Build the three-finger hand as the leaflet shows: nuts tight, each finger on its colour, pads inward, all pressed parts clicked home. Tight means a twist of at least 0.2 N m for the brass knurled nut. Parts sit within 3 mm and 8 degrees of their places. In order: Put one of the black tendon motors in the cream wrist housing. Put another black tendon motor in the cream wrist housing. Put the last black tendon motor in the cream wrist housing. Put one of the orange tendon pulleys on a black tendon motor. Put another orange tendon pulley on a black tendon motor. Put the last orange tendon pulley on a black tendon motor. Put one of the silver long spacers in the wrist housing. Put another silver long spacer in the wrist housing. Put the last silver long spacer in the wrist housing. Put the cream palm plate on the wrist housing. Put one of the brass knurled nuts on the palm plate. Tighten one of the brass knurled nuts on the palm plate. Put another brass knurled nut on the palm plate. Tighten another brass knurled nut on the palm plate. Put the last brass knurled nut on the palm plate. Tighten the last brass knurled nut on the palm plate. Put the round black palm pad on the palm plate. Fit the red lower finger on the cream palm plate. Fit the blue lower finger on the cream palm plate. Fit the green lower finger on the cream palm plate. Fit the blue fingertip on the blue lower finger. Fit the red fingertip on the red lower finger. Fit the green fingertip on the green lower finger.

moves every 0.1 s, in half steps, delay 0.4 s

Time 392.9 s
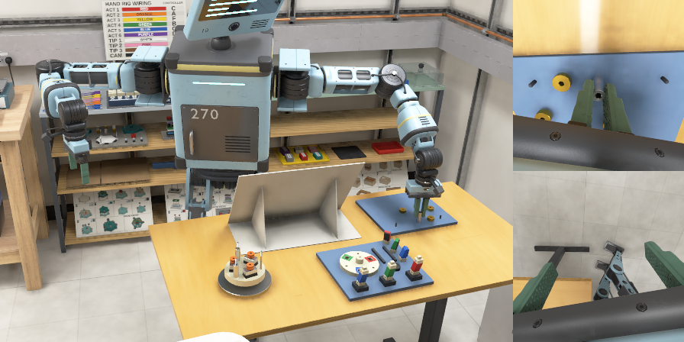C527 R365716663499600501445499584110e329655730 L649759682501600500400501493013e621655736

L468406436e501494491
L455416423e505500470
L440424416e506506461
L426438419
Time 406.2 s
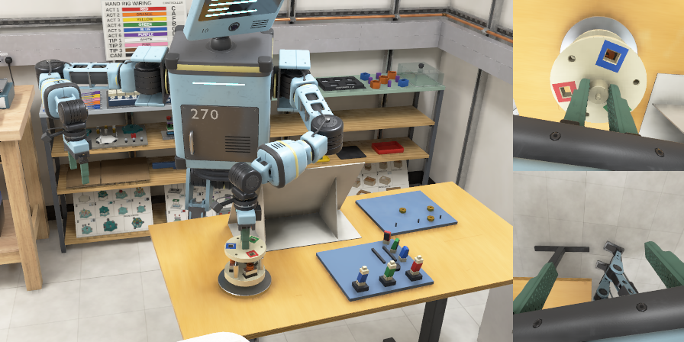C527 R365716663499600501445499584110e329655730 L498737599501600501489499599023e558669645

L502510501
L500510500
L500510500
L500510500
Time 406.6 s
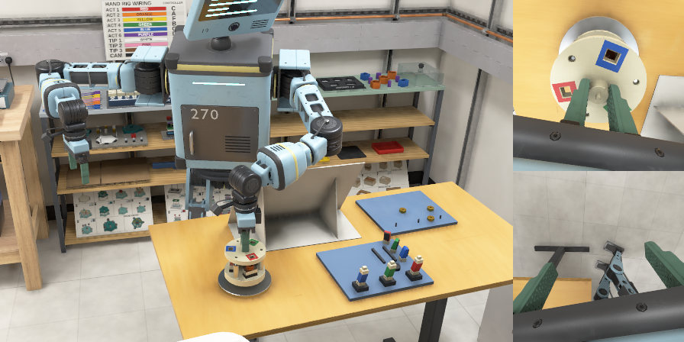C527 R365716663499600501445499584110e329655730 L498740599501600501489499599023e557670645

L500510500
L500510500
hold
hold
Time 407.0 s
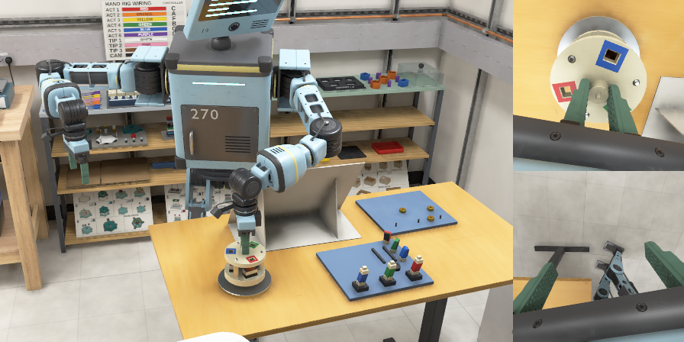C527 R365716663499600501445499584110e329655730 L498742599501600501489499599023e557671646

L500508500
L500500500
hold
hold
hold
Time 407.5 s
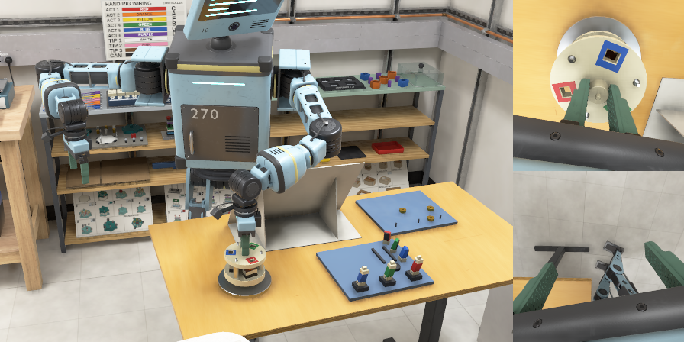C527 R365716663499600501445499584110e329655730 L498742599501600500489500599023e557671646

hold
hold
L500502500500500500515
L500502500500500500509
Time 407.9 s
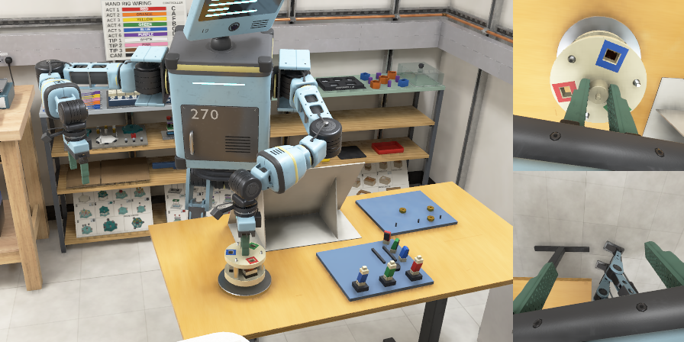C527 R365716663499600501445499584110e329655730 L498742599501600501489500599023e557671646

hold
hold
hold
hold
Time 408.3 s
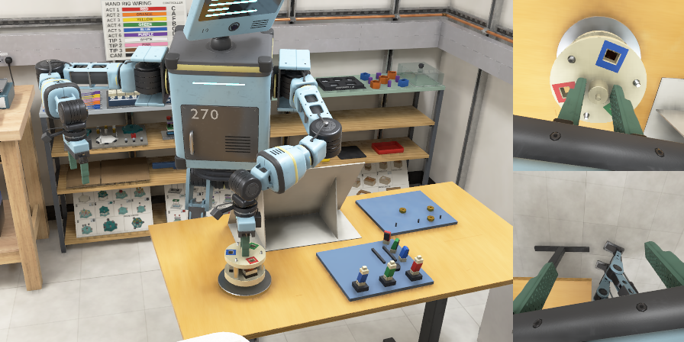C527 R365716663499600501445499584110e329655730 L498743599501600501489500599038e557671646

L500478500
L504456501
L526436508500496500500
L553430521500492500504
L583442530500486500500
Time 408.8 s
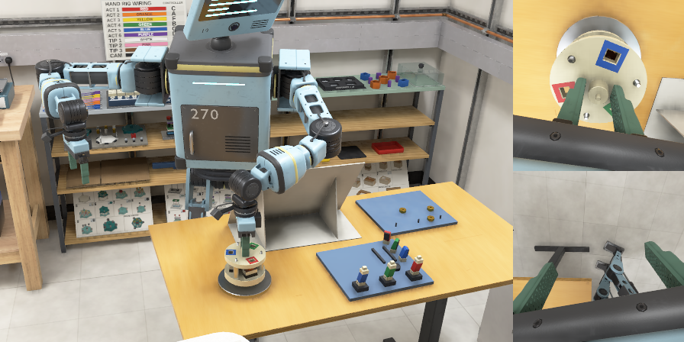C527 R365716663499600501445499584110e329655730 L498741599501600501489499599032e557670645

L605464540502484501500
L615480544502482501500
L616480542500482500500
L613482543500482500500
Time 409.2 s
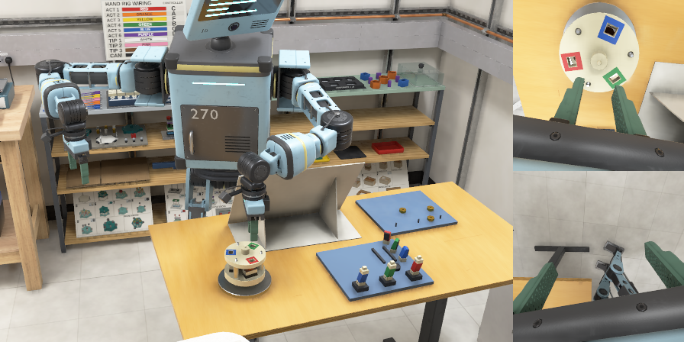C527 R365716663499600501445499584110e329655730 L511727604501600500481500598036e570663649

L615484544500482500500
L614486545503482499500
L614488545503482499500e571484582
L614490545500482500500e566484589
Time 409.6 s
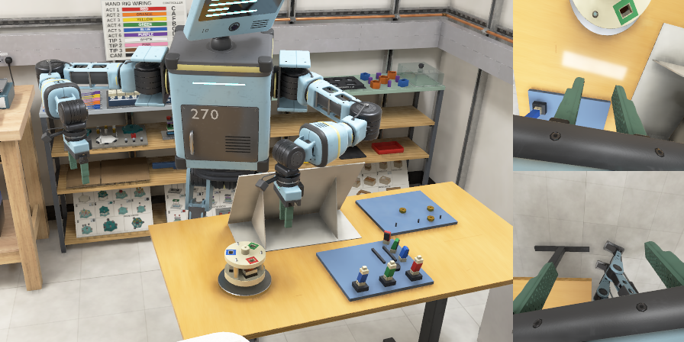C527 R365716663499600501445499584110e329655730 L536722613500600500468500595036e592661662

L613492547500480500500e558488590
L613496550501480498500
L611494549501482498500
L613496550500482500500
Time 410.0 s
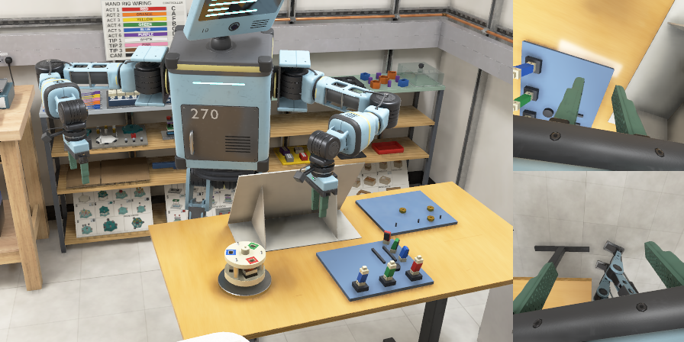C527 R365716663499600501445499584110e329655730 L561720622500600500456500590036e608658680

L611498549500482500500
L610500550500482500500
L611502553500482500500
L609504557501482498500
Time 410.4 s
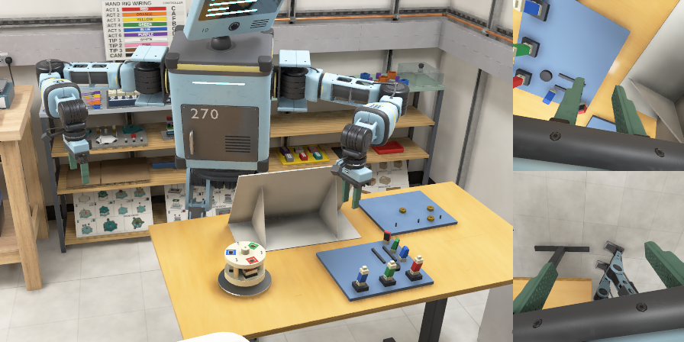C527 R365716663499600501445499584110e329655730 L586719633500600500443500582036e618657700

L607508560501480498500
L601516566500480500500e502496573
L595522574500480500500e499498575
L585532579500480500500e495496571
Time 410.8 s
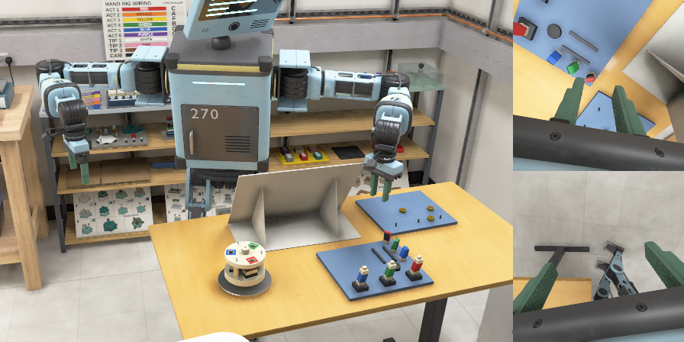C527 R365716663499600501445499584110e329655730 L609719645500600500433500574036e622655719

L573540586500480500500e492492567
L556552594500482500500e488494569
L540556596500482500500e486492569
L522570598501484498500
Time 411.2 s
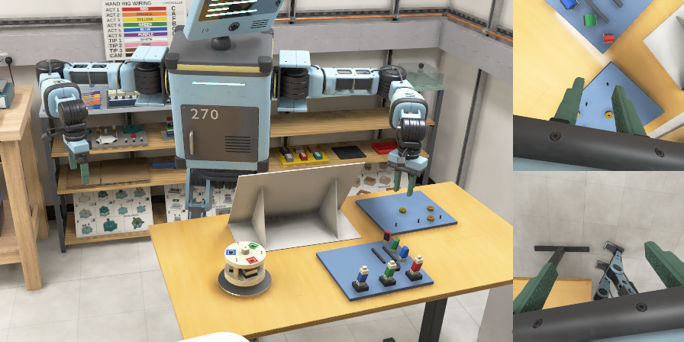C527 R365716663499600501445499584110e329655730 L627724658500600500423500564036e621653735

L512572596500486500500
L508572594500486500500e485496545
L506570585500488500500e488502537
L504560560500492500500e494504517
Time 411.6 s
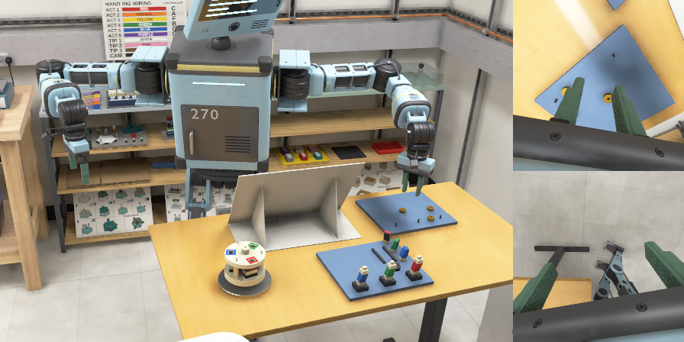C527 R365716663499600501445499584110e329655730 L637739682500600500415500552036e619652748

L503544533500494500500e499506502
L501524513
hold
hold
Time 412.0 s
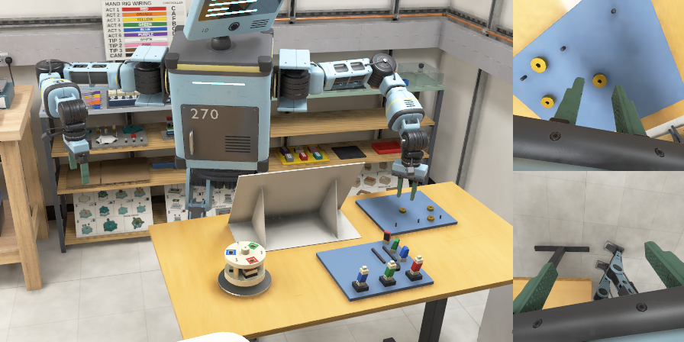C527 R365716663499600501445499584110e329655730 L638751697500600500411500546036e616651756

hold
L498504499500490500500
L498510499500474500500
L500516500500454500500
L501522498500440500500e504510491
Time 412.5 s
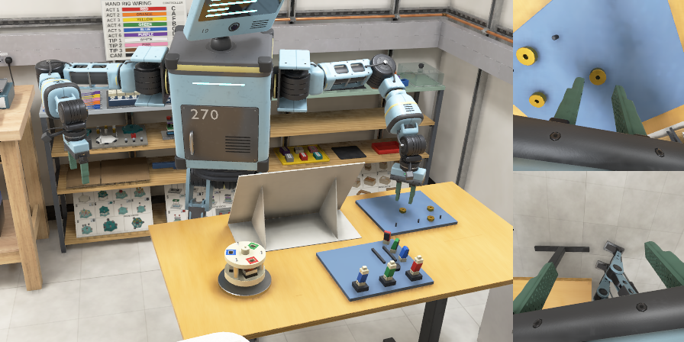C527 R365716663499600501445499584110e329655730 L638754699500600500410500544036e616652756

L501526498500438500500e505512489
L501526498500446500500e505510489
L500530500500464500500
L500530500501484498500
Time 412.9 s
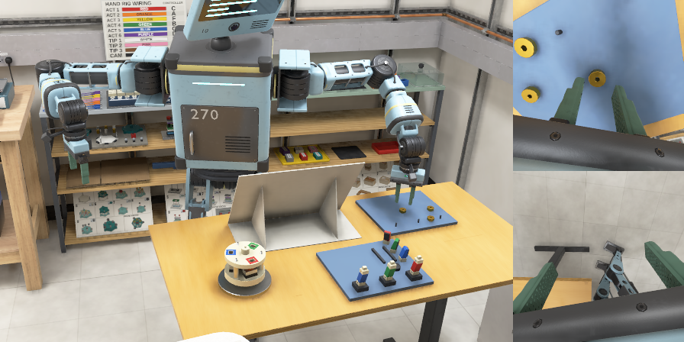C527 R365716663499600501445499584110e329655730 L638757698500600500402500521036e617653754

L500520500
hold
hold
hold
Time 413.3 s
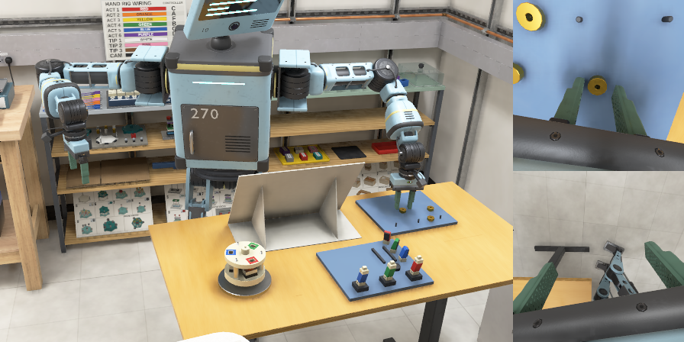C527 R365716663499600501445499584110e329655730 L638763698500600500401500487036e618655750

L500500500500500500479
L500500500
hold
hold
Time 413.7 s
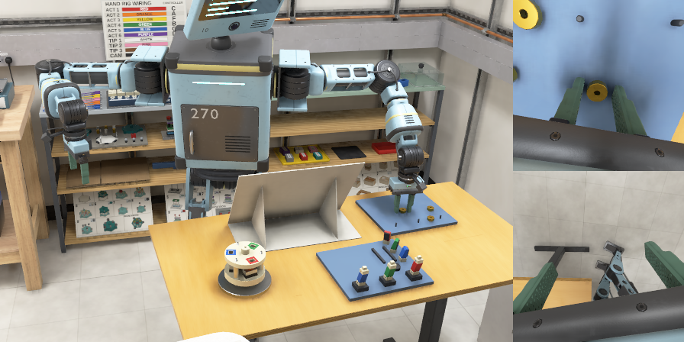C527 R365716663499600501445499584110e329655730 L638765698500600501401500486036e618655749

L500488500
L501468498
L499442483500498500500
L496418459500496500500e494490517
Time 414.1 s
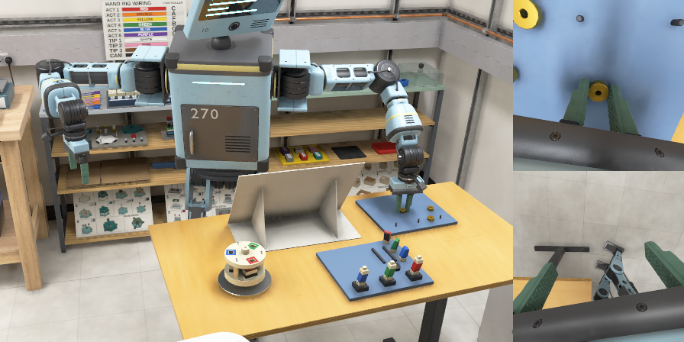C527 R365716663499600501445499584110e329655730 L638765698500600501401500486024e618655749

L493408434500494500500e500496500
L492412414500492500500e509500472
L490416402500492500500e514502452
L486422400500492500500e516506443
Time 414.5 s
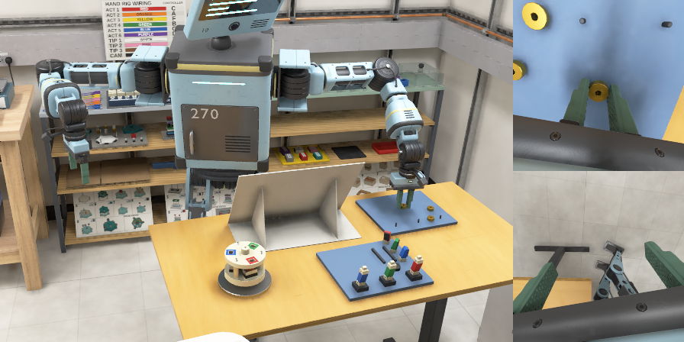C527 R365716663499600501445499584110e329655730 L638756696500600500401500485024e617653753

L475424400499490502500e515506436
L455434404499488502500e513506432
L434446407500488500500e510506433
L419456412500488500500e508508426
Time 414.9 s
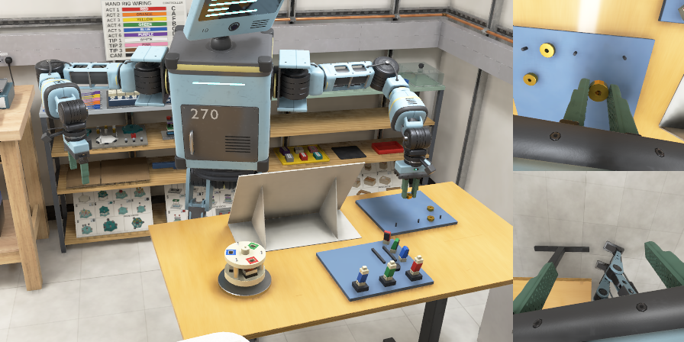C527 R365716663499600501445499584110e329655730 L636737677501600500402501480024e619653745

L408466418500488500500
L399478427500490500500
L392486435500490500500
L386492440500488500500
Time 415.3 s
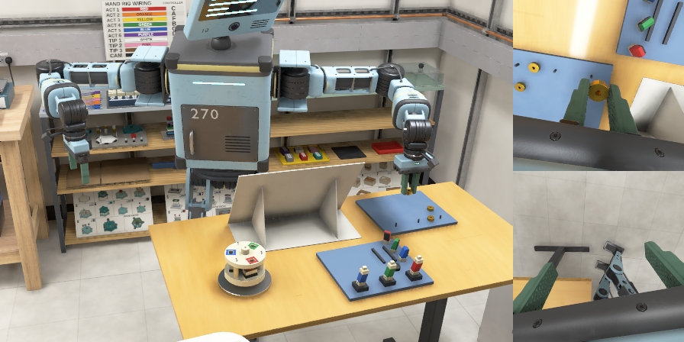C527 R365716663499600501445499584110e329655730 L623722654500600500404500470024e622654731

L385496442499488502500
L386500445499488502500
L385504446499488502500
L383504445500490500500
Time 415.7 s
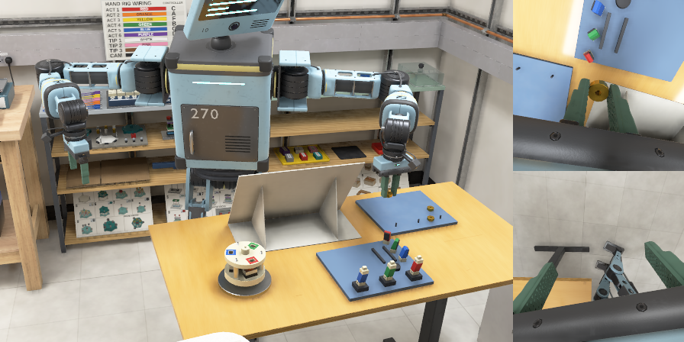C527 R365716663499600501445499584110e329655730 L599719640501600500407501463024e621655713

L383506445500490500500e455504397
L383508445499488502500e449502402
L385510446499488502500e443506408
L385512446500490500500e431510408
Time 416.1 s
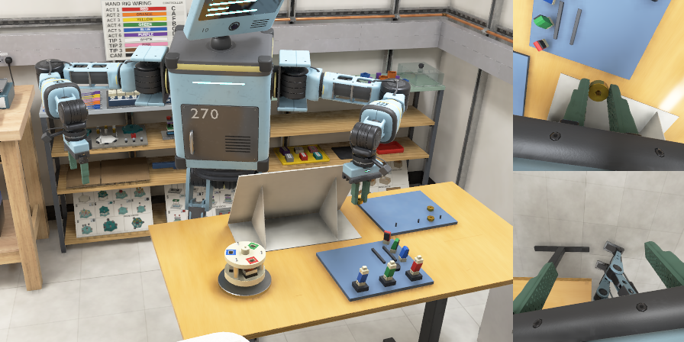C527 R365716663499600501445499584110e329655730 L577719629500600500410500456024e615657693

L385516446500490500500e423512409
L386516445499490502500e416512417
L386518445499488502500e409514424
L388518444499488502500e402514431
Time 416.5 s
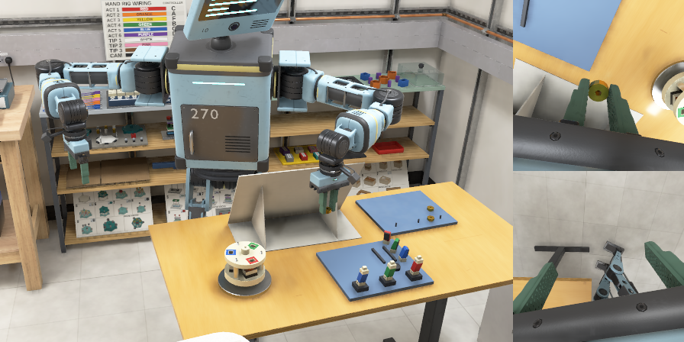C527 R365716663499600501445499584110e329655730 L552721618500600501414500448024e602658672

L389522447500490500500
L387526446500490500500
L388526444498490499500
L394526447497490501500
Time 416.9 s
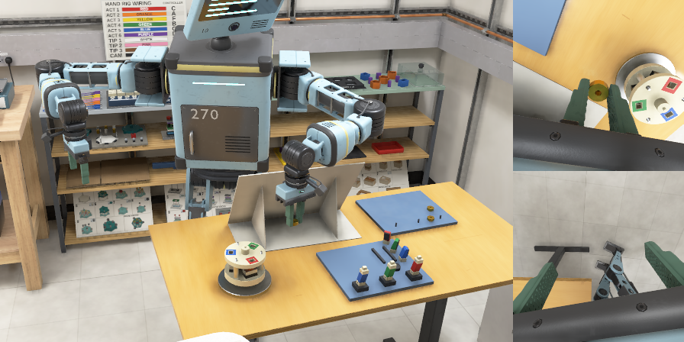C527 R365716663499600501445499584110e329655730 L527725606500600501419500441024e582661655

L413530458499492502500
L445534471499494502500
L474526485
hold
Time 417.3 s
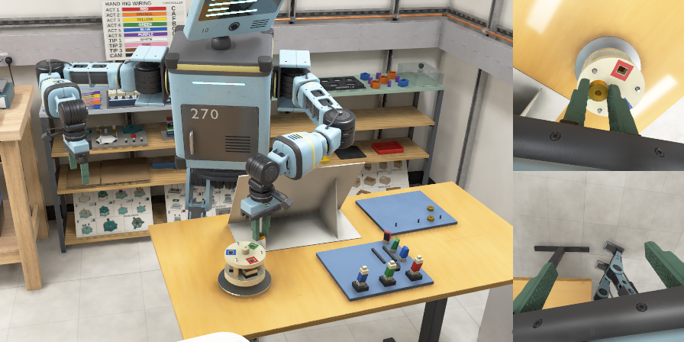C527 R365716663499600501445499584110e329655730 L500731593500600501425501434024e557665645

L501502498
hold
hold
L500504500
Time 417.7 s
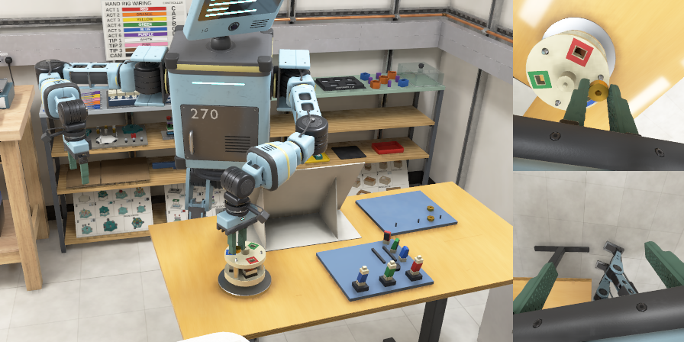C527 R365716663499600501445499584110e329655730 L492736589499600501426500432024e546668643

L501508498
L501510498501500498500
L499510497
L498512499
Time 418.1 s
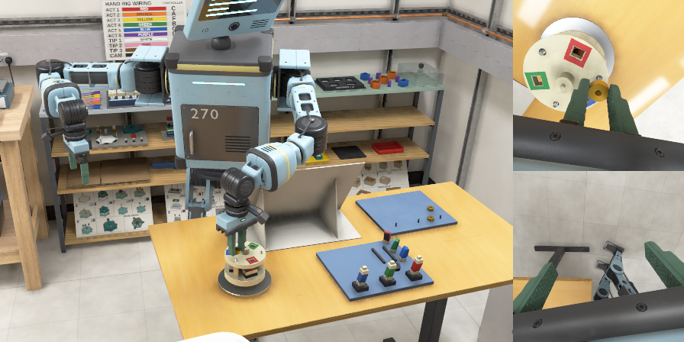C527 R365716663499600501445499584110e329655730 L492737589499600501426500432024e546668643

L500512500
L500510500
L500508500
L500508500
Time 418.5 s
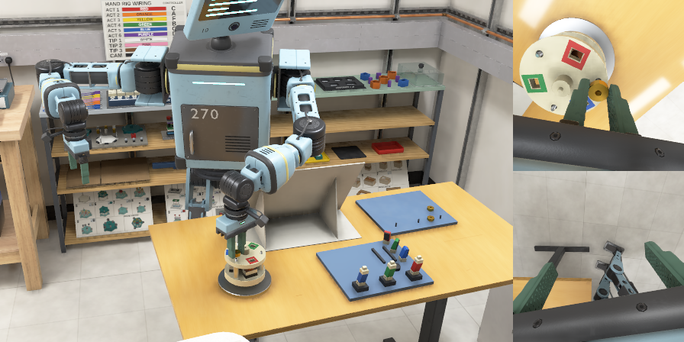C527 R365716663499600501445499584110e329655730 L492739589500600501426501432024e544670644

L500510500
L500510500
L500512500
L500500500
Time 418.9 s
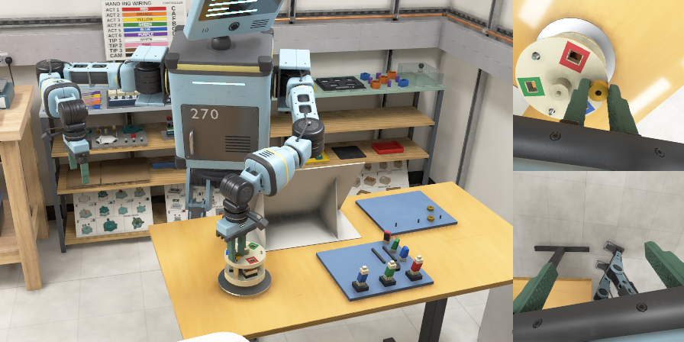C527 R365716663499600501445499584110e329655730 L492741589500600501426501432024e544671644

hold
hold
hold
hold
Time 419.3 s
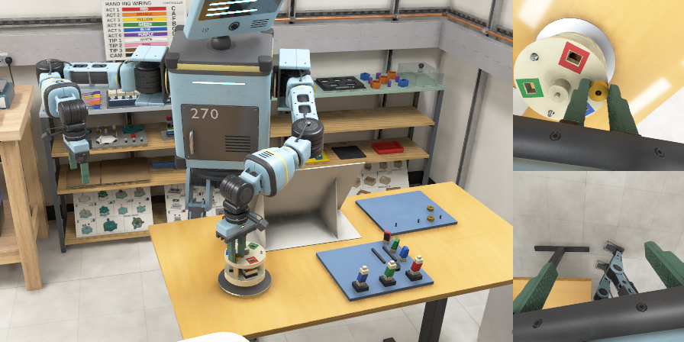C527 R365717663499600501445499584110e329655730 L492741589500600501426501432024e544671644

hold
L500500500500548500500
L500500500500598500500
L500500500500616500500
L502500501500618500500
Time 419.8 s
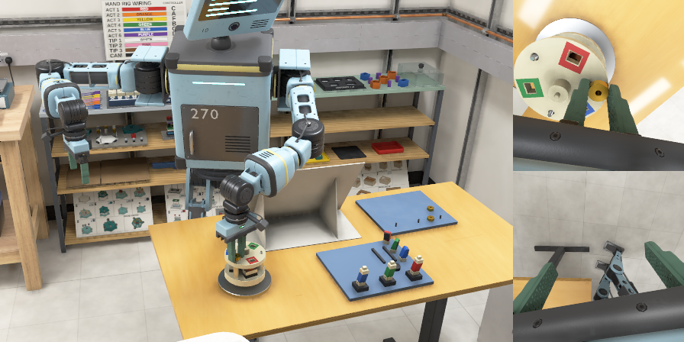C527 R365716663499600501445499584110e329655730 L492741589500600501426501432024e544671644

L502500501500618500500
L502500501500620500500
L502500501500620500500
L503500499501612498500
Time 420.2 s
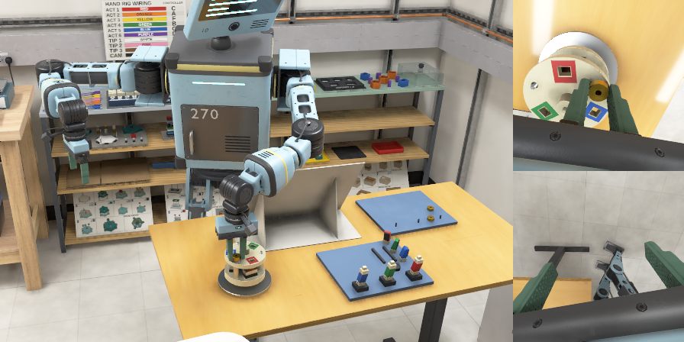C527 R365716663499600501445499584110e329655730 L492741589500600501400500506024e544670644

L503500499501584498500
L503500499500556500500
L503500499500542500500
L503500499498540499500
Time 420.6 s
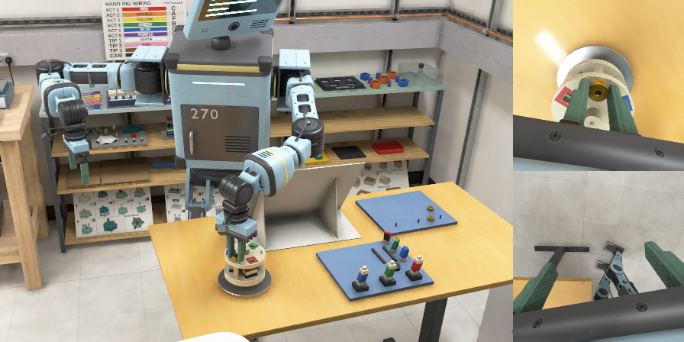C527 R365716663499600501445499584110e329655730 L492741589500600500433500574024e544670644

L503500499498538499500
L503500499500542500500
L503500499501568498500
L503500499501598498500
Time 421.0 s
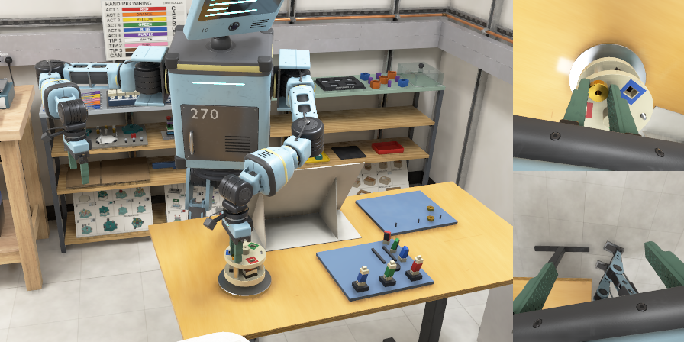C527 R365716663499600501445499584110e329655730 L492741589500600500470500595024e544670644

L503500499500614500500
L504500498500618500500
L502500497500618500500
L502500497498618499500
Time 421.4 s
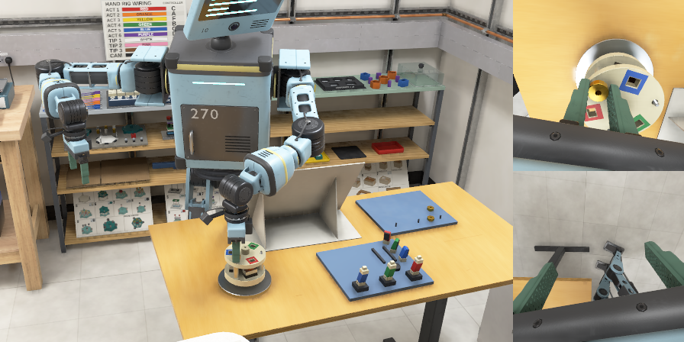C527 R365716663499600501445499584110e329655730 L492741589501600500514500599024e544669643

L502500497498618499500
L502500497498614499500
L502500497500612500500
L501500498500612500514
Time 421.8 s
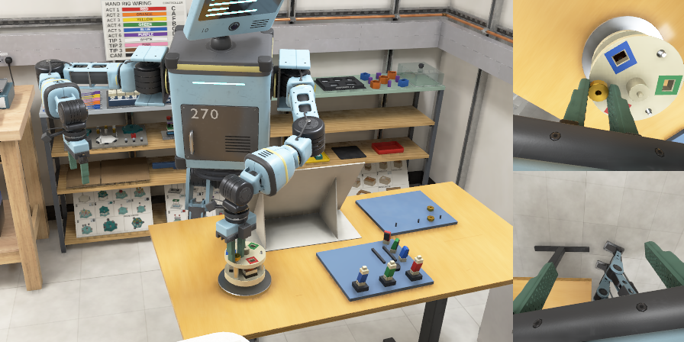C527 R365716663499600501445499584110e329655730 L492741589500600500585501553024e545669643

L499500497498580499507
hold
L500500500500472500500
L500500500500420500500
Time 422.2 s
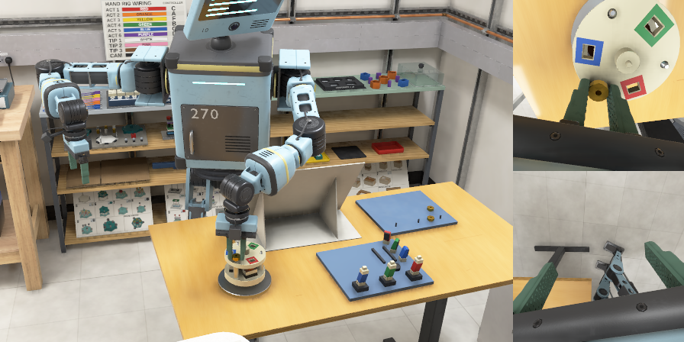C527 R365716663499600501445499584110e329655730 L492741589499600500592501461031e545669643

L500500500500392500500
L500500500500384500500
L500500500500382500500
L500500500499384502500
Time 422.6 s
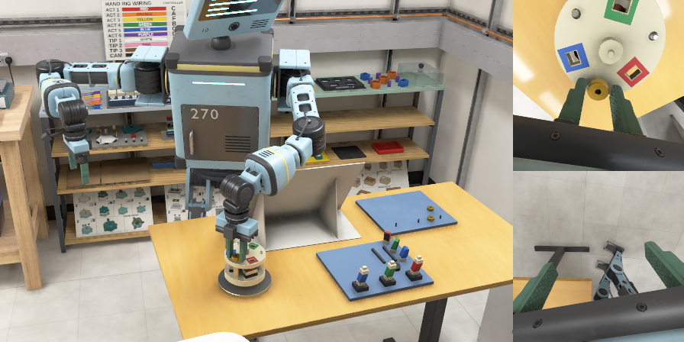C527 R365716663499600501445499584110e329655730 L492741589499600499596500473031e545669643

L500500500499386502500
L502500501500386500500
L500500500500384500500
L500500500500384500500
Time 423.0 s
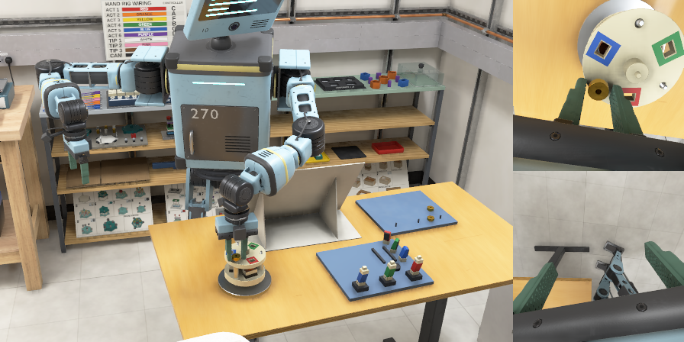C527 R365716663499600501445499584110e329655730 L492741589500600499583500556031e544670644

L500502500500384500500e498496499
L500502500499384502500
L500500500499384502500
L500498500500384500500
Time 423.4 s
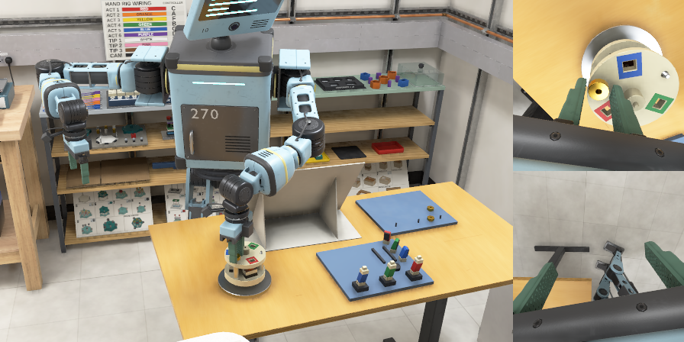C527 R365716663499600501445499584110e329655730 L492741589501600499522500597031e544670644

L500500500500384500500
L499500502500384500500
L500500500500384500500
L500500500500382500500
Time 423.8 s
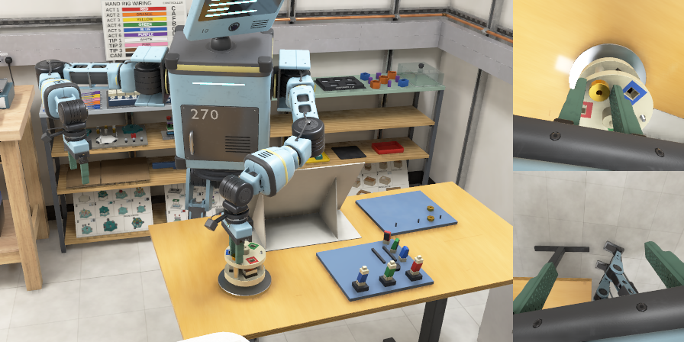C527 R365716663499600501445499584110e329655730 L492741589501600500432500573031e544670643

L500500500500384500500
L500500500500384500500
L500500500500384500500
L500500500500386500500
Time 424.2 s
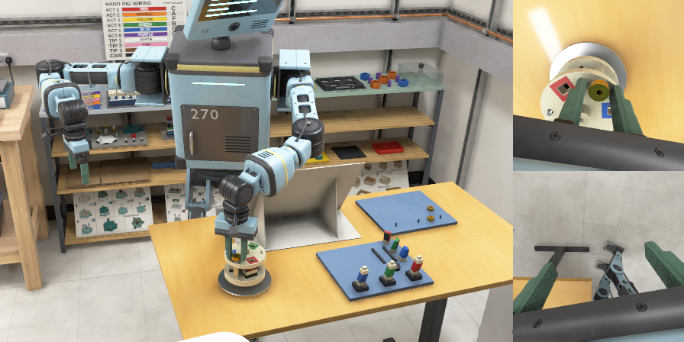C527 R365716663499600501445499584110e329655730 L492741589500600501400500506031e544671643

L500500500500384500500
L500500500500384500500
L500500500500384500500
L500500500500386500500
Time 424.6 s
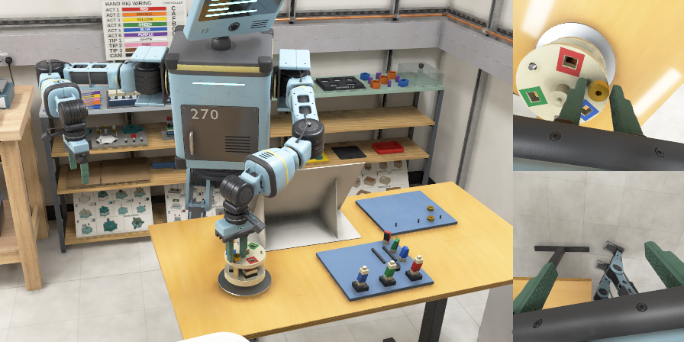C527 R365716663499600501445499584110e329655730 L492741589500600501439501421031e544672644

L500500500500418500500
L500502500500464500500
hold
hold
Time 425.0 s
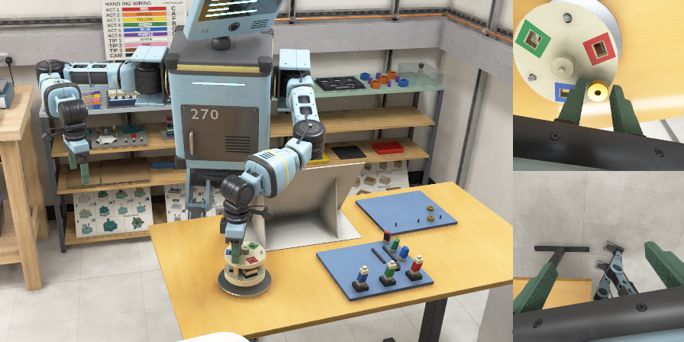C527 R365716663499600501445499584110e329655730 L492741589499600501511501401031e545672644

L500500500500502500484
hold
hold
hold
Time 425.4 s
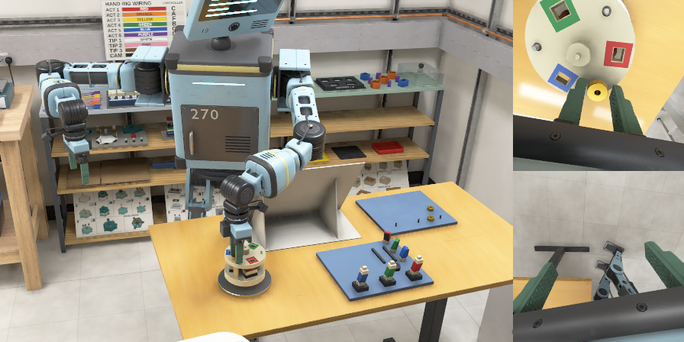C527 R365716663499600501445499584110e329655730 L492742589499600500536501407031e545673644

hold
L503500499500534500500
L503500499500580500500
L503500499500608500500
L501500498498616499490
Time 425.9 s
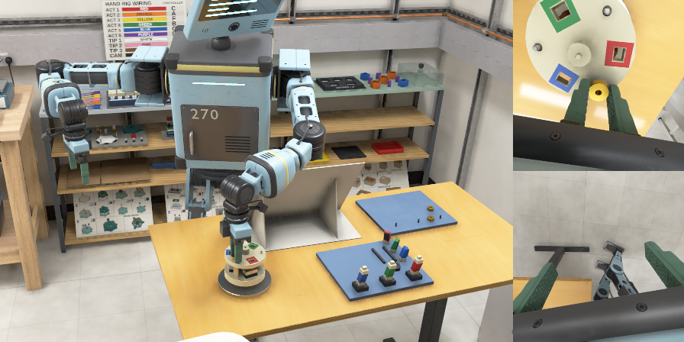C527 R365716663499600501445499584110e329655730 L492742589499600500536501407023e545673644

L501500498498618499500
L503500499500616500500
L503500499500616500500
L503500499498616499500
